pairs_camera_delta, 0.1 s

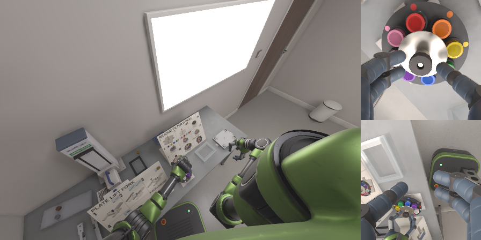R 348 221 795, -15 62 77, 48 73 -49, 32, tips 0 -25 146, 12 24 146, -12 24 146. L 22 377 904, 1 72 70, 3 -70 72, 38, tips 0 28 145, 12 -27 147, -12 -27 147. Base. Camera 1823, 0 -64 -77

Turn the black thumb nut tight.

R: position x=+0 y=+0 z=+0 thumb thumb_x=+0 thumb_y=-1 thumb_z=-1 index index_x=+0 index_y=+0 index_z=+0 middle middle_x=+0 middle_y=+0 middle_z=+0 | L: position x=-1 y=-4 z=-6 rotation rx=+0.0 ry=+0.0 rz=-0.1 grip=+4 thumb thumb_x=+0 thumb_y=+4 thumb_z=+1 index index_x=+0 index_y=-4 index_z=+0 middle middle_x=+0 middle_y=-4 middle_z=+0 | base forward=+0 left=+0 turn_left=+0.0
